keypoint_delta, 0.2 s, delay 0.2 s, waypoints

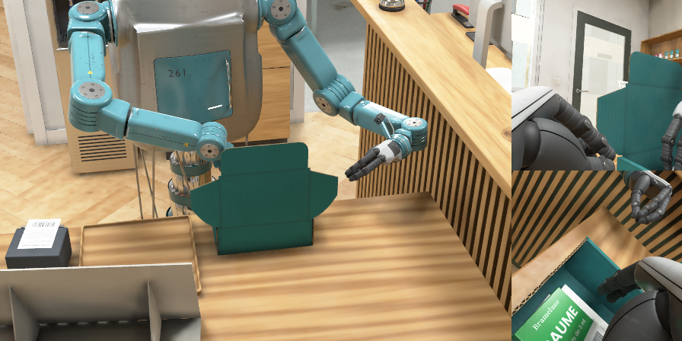R -9 1035 1540, 0 100 0, 99 0 16, 96, tips 15 -13 122, 21 106 124, 4 109 124. L 219 985 1603, -83 49 -26, 2 50 86, 0, tips 15 -41 124, 22 -51 125, 4 -50 125. Base. Camera 1913, -1 52 85, 100 1 0

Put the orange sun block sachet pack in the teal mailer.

R414468497499500501499501501t500491496i500508495m500506497 L499500500501503504501498496t501496499i499503499m500500500 B500500500
